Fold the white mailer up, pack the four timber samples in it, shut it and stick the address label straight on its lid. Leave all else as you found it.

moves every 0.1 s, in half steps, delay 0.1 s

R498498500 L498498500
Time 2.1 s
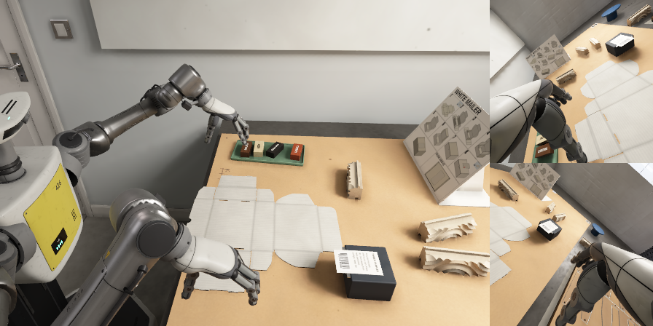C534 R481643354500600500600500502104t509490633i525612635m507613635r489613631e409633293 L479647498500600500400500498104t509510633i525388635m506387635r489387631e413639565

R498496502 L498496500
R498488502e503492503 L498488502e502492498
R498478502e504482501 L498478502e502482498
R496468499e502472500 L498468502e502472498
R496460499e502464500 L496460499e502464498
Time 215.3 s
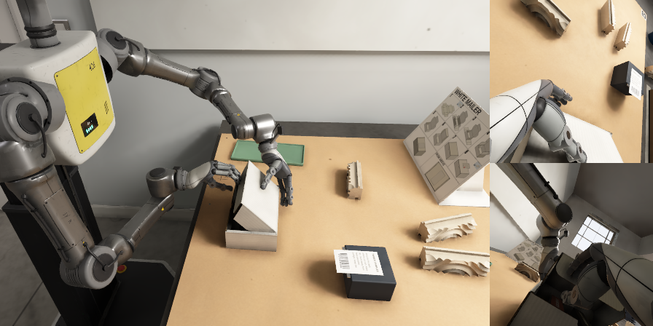C534 R483675476582557503557418495033t515526635i524575635m506576634r489576631e396674394 L519679467479541411430430484103t509508633i525390636m507390636r490388631e454628577

hold
Ri501500500r500501500
hold
R500504500m500502501 L492504501498500498500
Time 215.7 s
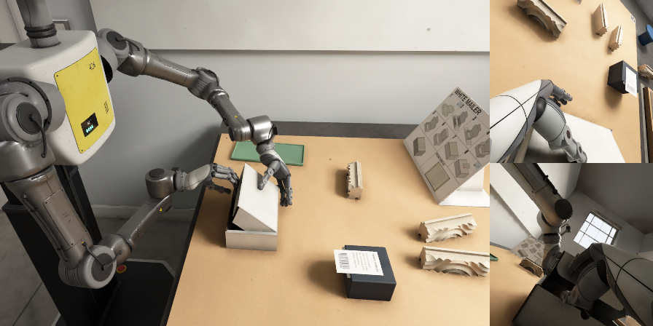C534 R482676476581558503558419495032t515526635i525575635m506573635r489575631e395674394 L518679467479541411428432486103t509508633i525390636m507390636r489389631e454628577

R495510507500502504500 L488504503497504494500
R491516509501504506500 L484506505497506490500
R492522505501504508500m500503501 L484506505495508486500
R494522501501502512500 L484508503495506484500
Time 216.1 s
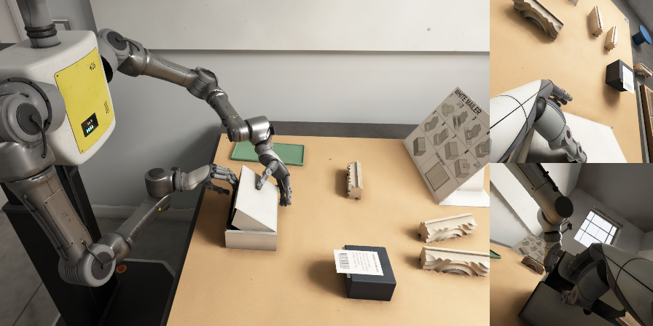C534 R481680477579561501561421494031t515526635i525574635m506573635r489576631e394675397 L516680468477541412423437491102t509508634i525390636m507390636r488389631e452629579

R496520498503500514500i499501501m500504502 L486510503495506484500t500499500
R496516496503500514500 L486510503495506484500
R494512497501500512500m501505501 L486510503495506484500
R492508499501500508500m501506501 L486512505495506484500t500501500
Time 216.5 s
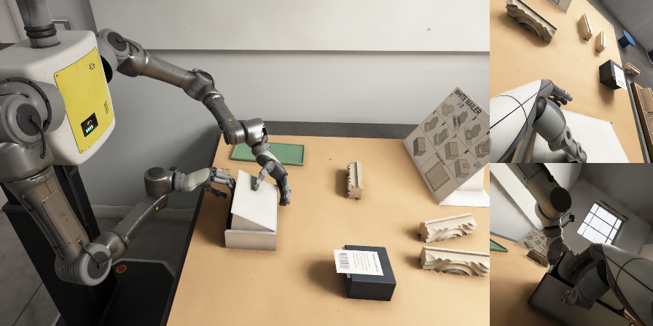C534 R479683478573568502568427493031t515526635i524575636m506571635r489576631e391675398 L515680469477541411416446497101t509506634i525390636m507390636r488389631e448631581

R490506499500500504500i501500499 L486514505494508482500
R486500499m500509502 L484516505494508478500t500502499r500501501
R478492500 L483516508494510476500
R470482501m500508501 L485516507492510477500t500502499r500502501
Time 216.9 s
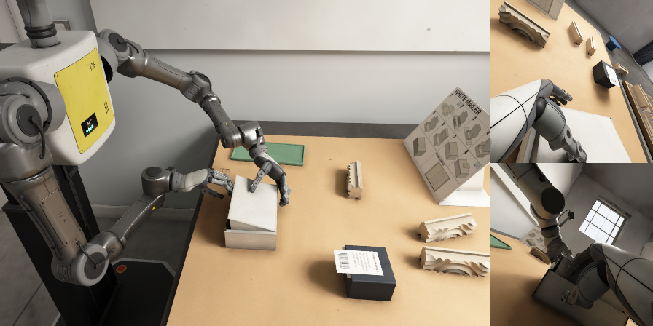C534 R476684478572569503569428493034t515526635i525575635m507577636r489576631e388676398 L512682470477541412409458504101t509507633i525390636m507390636r488389632e444634582

R466474501m500503500 L487514507492510477500
R464466501m500497499e484502503 L488512505494508478500t500499500
R462458501m500495499e486502505 L492508503497506484500t500498501
R466452501e487502509 L496506500497502490500t500497501
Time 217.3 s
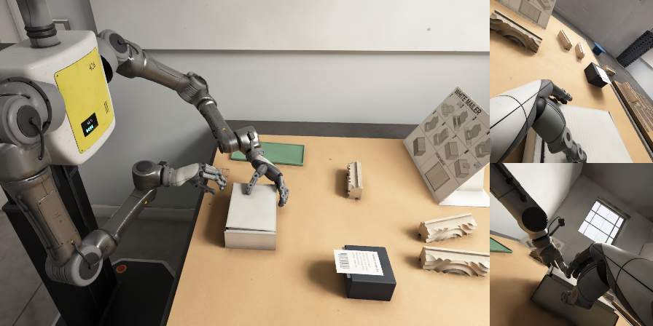C534 R468677479572569503569428493034t515526635i525575635m507577636r489576631e384676398 L510685471477540411405471512101t509507633i525390636m507390636r488390632e441635584

R472448503e489502513 L498502500r500500499
R480456502 L498502500500500498500
Lt500498500
R496494498 Lr500499500
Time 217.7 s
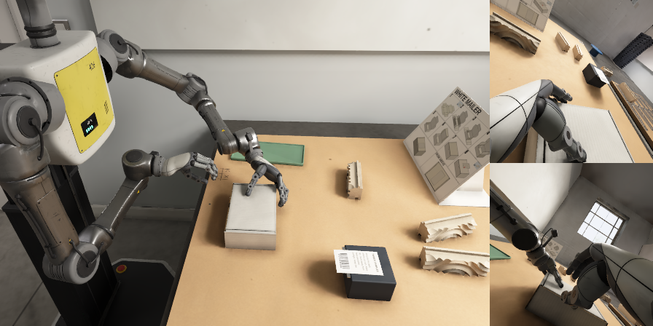C534 R464669479572569503569428493033t515526635i525575635m507576635r489576631e382677401 L510685472478540411404473512100t509505634i525390636m507390636r488390631e441636583

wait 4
R500500498
hold
hold
R498500498
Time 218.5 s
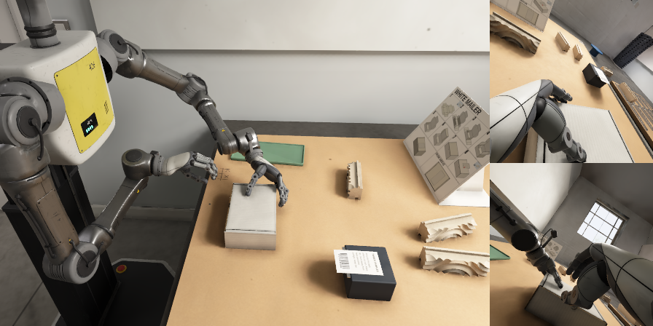C534 R464669479572569502569428493033t515526635i525575635m507576635r489576631e382677400 L510685472478540411404473512100t509505634i525390636m507390636r488389631e441636583

hold
R501500494t501503500m500498500r500498500 L502498498500498502500t501496502i500499500m500501500
R514498479500500502500t501504500i500496501m500495500r500496500 L512490495506488522500t501494501i500503500m500504500
R531496461498502504500r500496500 L523478492510478539500t501496500i500506500
R547494440498502504500i499500500m500499500 L524458500509480535500t500500499i500506499m500504500e534466499
R559494424498502504500i500498500m500499500e533488445 L522440516508490519500t500500499i500501499m500504500e536442517
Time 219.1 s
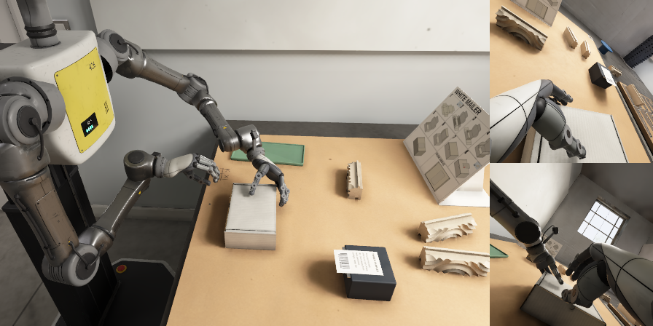C534 R469669474571571501571430493025t515530635i525572636m507571635r489572631e384676395 L514682471479540411410456501090t510500635i525396637m507393636r488389631e444634582

R565492418498502504500e537484440 L517428535509508505500i500499499m500504500e541408534
R567492418498502504500i500498500e535482443 L512424543512524495500t500496500i500502500m500501500r500501500
R569494417499502506500e533480443 L506444540521540488500t500483501i499511501m500504500r500503501
R569492415499502506500e535478443 L499470528529552485500t500501500i500501500m500501500r500503500
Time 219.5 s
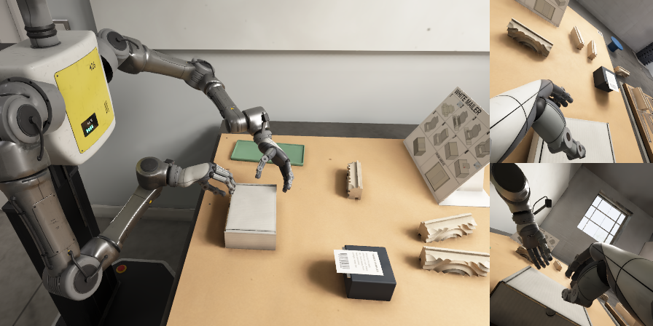C534 R483668457568573500573432493024t515530635i525570636m507571635r489571631e391672383 L517669478471546416412453505085t511498634i525398636m507397636r488390631e453612589

R568492413498502504500e535476443 L496484520531558485500r500507500e554418477
R569492415498502504500e533472445 L493488517531560485500e545446470
R567492418498504504500e533470447 L491488515533560485500
R567492416498504504500e533466449 L491490515533558485500
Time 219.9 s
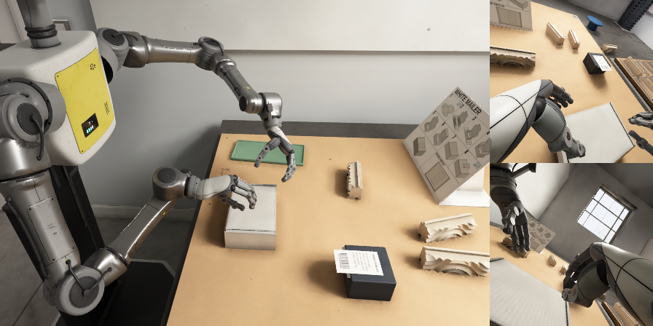C534 R498667439565576499576435493024t515530635i525571636m507571635r489571631e398666371 L515667484449565444414459531086t510500634i525398636m507398636r488397631e463598584

R567494416497502506500e533466449 L489492515533558485500
R567494416497502506500e534464451 L489492513531560483500
R569492415498502504500e534462455 L489494513533560483500
R569494417498502504500e534460459 L487496513533558485500
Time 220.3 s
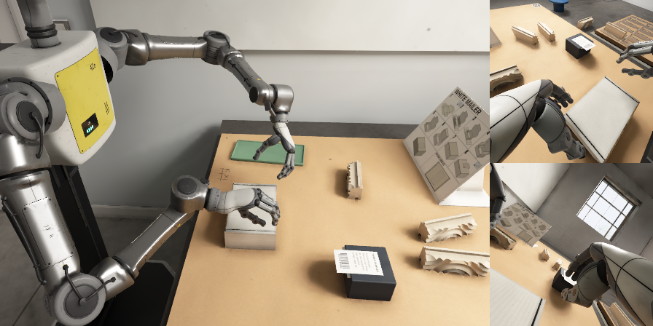C534 R513666421561579496579439493024t515530635i525571636m507571635r489571631e405659360 L513666489442580484427458555086t510500634i525398636m507398636r488397631e469592577

R571504425498502502500e533466469 L485494513531558485500
R574516435498502500500e535474485 L483496514531558485500
R576534455498502496500e531492509 L483498516533560485500
R572546477499502492500e529506531 L483498516531558485500
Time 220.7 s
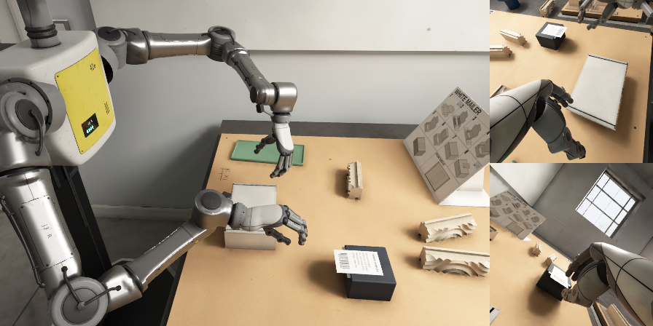C534 R529668406560580494580440492024t515530635i525571636m507571635r489571631e411653356 L511666494453585525449451570086t510500634i525398636m507398636r488397631e474587569

R558546493499500492500 L484496518531558485500
R540536498499500494500 L481496516529554487500
R518520500500500496500 L487498509519534492500
hold
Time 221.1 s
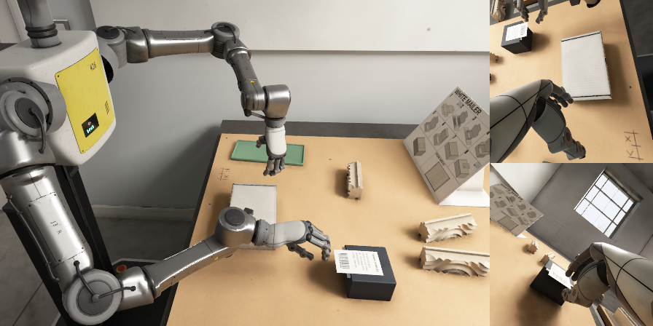C534 R540677404563577493577437492024t515530635i525571636m507571635r489571631e415655362 L509665499477579556472439574086t510500634i525398636m507398636r488397631e477583564

R498500502
hold
hold
hold
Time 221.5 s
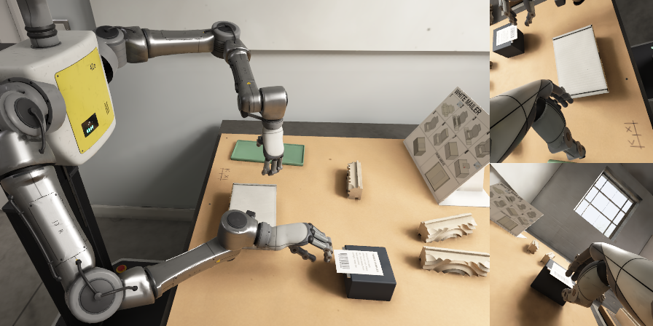C534 R541678404563577494577436492024t515530635i525571636m507571635r489571631e415656362 L509665499479579558473438574086t510500634i525398636m507398636r488397631e477583564

hold
R496496502
hold
R498498502
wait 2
Lt499506500i500511501m500512500r500513500
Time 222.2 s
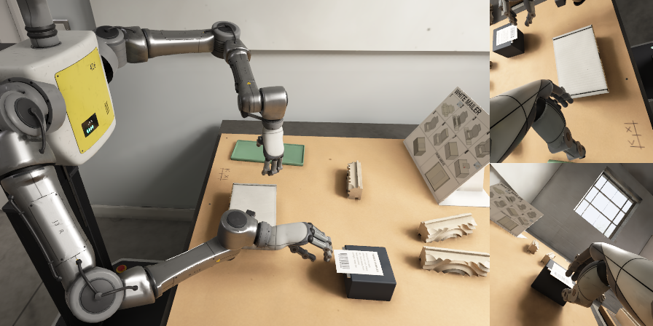C534 R541677404563577494577436492024t515530635i525571636m507571635r489571631e415656362 L509665499478579558473438574086t510500634i525398636m507398636r488397631e477583564

Li502514501m500510501
Lt499507499i504514500m501510500r498513500
Lt499505499i502514499m499513498r497513499
Li499513499m498513498r497513498
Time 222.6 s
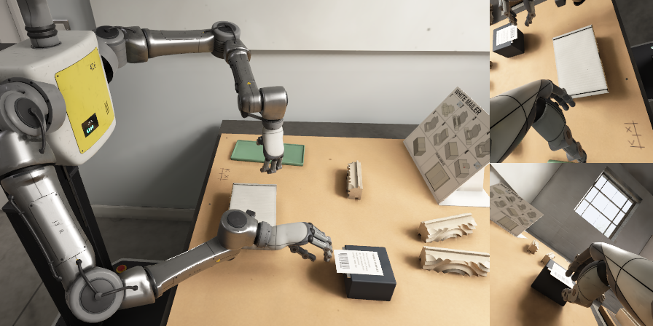C534 R541677404563577494577436492024t515530635i525571636m507571635r489571631e415656362 L509665499478579558473438574080t509508634i528414636m507410636r487412631e477583564

Li498513498m498513497r498513498
Li498513497m499512496r500512497
Li498512497m500512496r501512496
Li498512496m500512495r501511496
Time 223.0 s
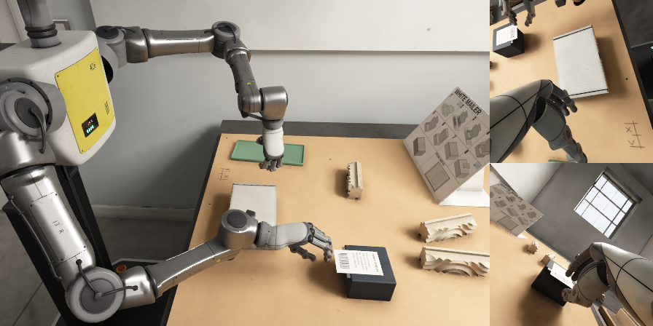C534 R541677404563577494577436492024t515530635i525571636m507571635r489571631e415656362 L509665499478579558473438574065t509510633i526431633m505428631r485429628e477583564

Li498512495m500511494r501511495
Li498512495m500511494r501511495
Li499511494m500510493r502510494
R500500500 Li499511494m500510493r502510494
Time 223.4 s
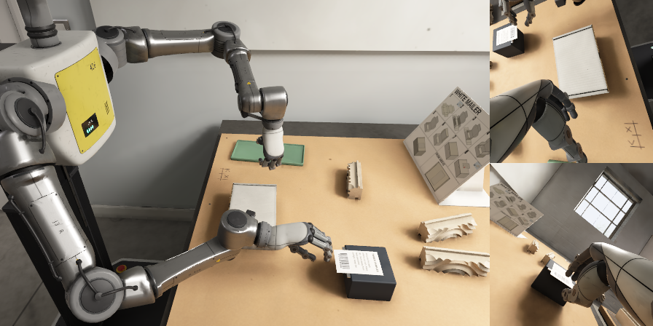C534 R541677404563577494577436492024t515530635i525571636m507571635r489571631e415656362 L509665499478579558473438574050t509510633i523447628m505443624r487444622e477583564

R512508497500500496500 Li499510493m500509492r501509493
R524518496499500494500 Li498510493m501509492r501509493
R530522495499500494500 Li499509492m500508492r501508492
R532520495 Li499507493m500508491r502508492
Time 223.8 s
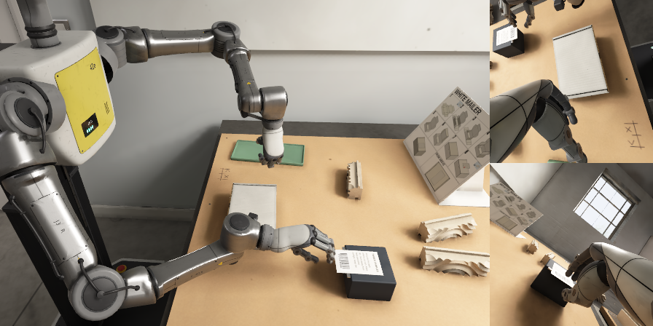C534 R544680404565575493575434492024t515530635i525571636m507571635r489571631e417657366 L509665499479579558473438574037t509510633i521460618m505455614r489456613e477583564

R528510497 Li499504495m500507491r501507492
R524502496500500498500 Li499502496m500506491r501507491
R522498498 Li500501496m500506491r501506491
R520496498e525490508 Li500501496m500505490r501506491
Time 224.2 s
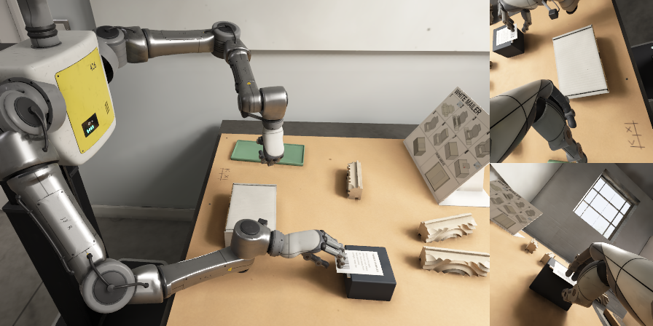C534 R551683403567574493574433493024t515530635i525571636m507571635r489571631e420656369 L509665499479579558473438574030t509511633i520466611m505464602r490466601e477583564

R512496499 Li500501496m500505490r501505491
Li500501496m500503491r500505491
Li500501496m500501493r500504491
Li500501496m500500495r500502493
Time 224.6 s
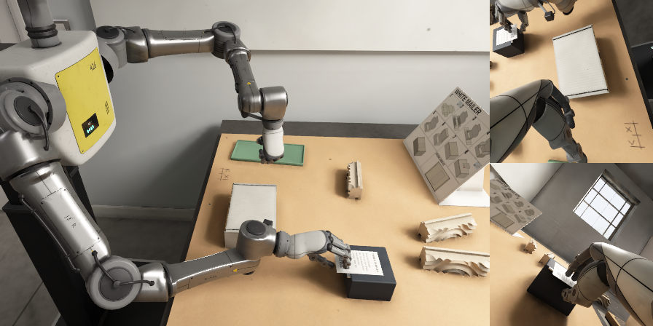C534 R553683402567574493574433493024t515530635i525571636m507571635r489571631e422655369 L509665499478579558473438574026t509511633i520467606m505469589r491472590e477583564

Rt500503500i500497500m500498500r500498500 Li500501496m500499496r500500494
Rt501506500i500494500m500495500r500495500 Li500501496m500499496r500499496
Rt501506500i500494500m500495500r500495500 Li500500496m500498496r500499496
Rt501506500i500494500m500494500r500495500 Li500500496m500498496r500499496
